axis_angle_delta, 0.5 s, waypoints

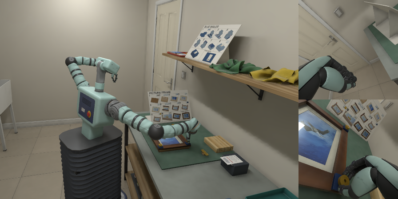R 467 -528 897, -1 -1 -100, 78 62 -1, 20, tips 12 23 104, 20 55 105, 6 55 104. L 410 361 1156, 1 0 -100, -100 3 -1, 0, tips 12 -36 104, 20 -41 105, 6 -43 105. Base. Camera -618 -1248 1635, 65 69 -33, 74 -67 5

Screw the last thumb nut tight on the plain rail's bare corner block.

right position: 0.0 0.2 0.0; rotation: 0.00 0.00 -1.00 56.8; gripper: 0.5; thumb: 0.3 0.9 -0.2; index: -0.1 -0.3 -0.1; middle: -0.1 -0.2 -0.1
left position: 0.1 0.1 0.0; thumb: 0.0 -0.3 -0.1; index: -0.1 0.2 0.0; middle: 0.0 0.2 -0.1
base: 0.0 0.0 0.0
